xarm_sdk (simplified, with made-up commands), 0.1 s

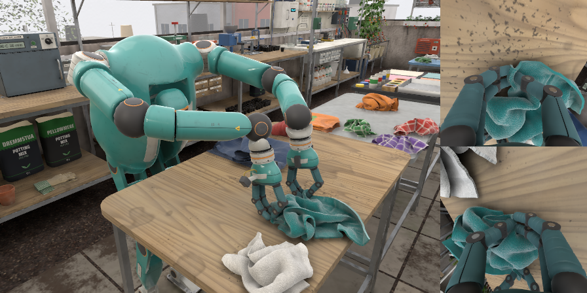R 632 -57 828, 27 -1 -96, -96 4 -27, 0, tips 0 -6 142, 12 7 145, -12 7 145. L 639 100 823, 18 5 -98, 96 19 19, 1, tips 0 7 142, 12 -11 145, -12 -10 145. Base. Camera 1027 -635 1317, -65 65 -39, 71 71 -1
right.set_servo_cartesian([632.4, -56.8, 827.6, -164.6, 0.1, -92.5])
right.set_gripper_position(0)
right.move_thumb(0.0, -6.3, 142.2)
right.move_index(11.5, 7.5, 144.7)
right.move_middle(-11.5, 6.7, 145.1)
left.set_servo_cartesian([638.6, 99.7, 822.5, 169.0, -0.7, 101.4])
left.set_gripper_position(5)
left.move_thumb(0.0, 7.4, 142.0)
left.move_index(11.5, -10.6, 145.1)
left.move_middle(-11.5, -10.2, 144.5)
base.move(0.0, 0.0, 0.0)

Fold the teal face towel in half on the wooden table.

right.set_servo_cartesian([628.4, -57.9, 838.9, -164.7, 0.1, -92.5])
right.move_thumb(0.0, 10.4, 132.9)
right.move_index(11.5, -7.4, 137.7)
right.move_middle(-11.5, -8.6, 137.7)
left.set_servo_cartesian([634.9, 98.9, 833.4, 169.0, -0.7, 101.3])
left.set_gripper_position(0)
left.move_thumb(0.0, -9.0, 133.3)
left.move_index(11.5, 5.5, 137.8)
left.move_middle(-11.5, 4.3, 138.4)
base.move(-0.2, 0.0, 0.0)
